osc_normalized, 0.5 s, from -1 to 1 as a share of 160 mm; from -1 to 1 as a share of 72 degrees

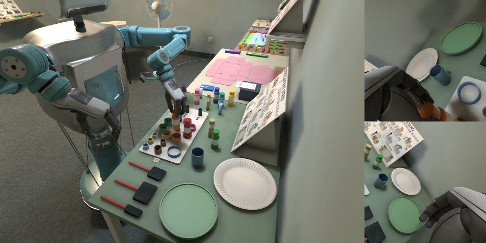R 486 -333 1074, 0 0 -100, 92 38 0, 41, tips 15 19 124, 21 75 126, 4 75 125. L 501 27 925, 0 1 -100, -95 30 1, 21, tips 15 -27 124, 21 -62 125, 4 -62 125. Base. Camera 854 -592 1419, -37 71 -61, 89 45 -1

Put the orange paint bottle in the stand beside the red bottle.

[0.000, 0.000, 0.000, 0.000, 0.000, 0.000, 0.15, 0.000, 0.000, 0.000, 0.000, 0.000, 0.000, 0.000, 0.000, 0.000, 0.002, 0.000, -0.170, 0.000, 0.000, 0.000, 0.88, 0.000, 0.000, 0.000, 0.000, 0.000, 0.000, 0.000, 0.000, 0.000, 0.000, 0.000, 0.000]
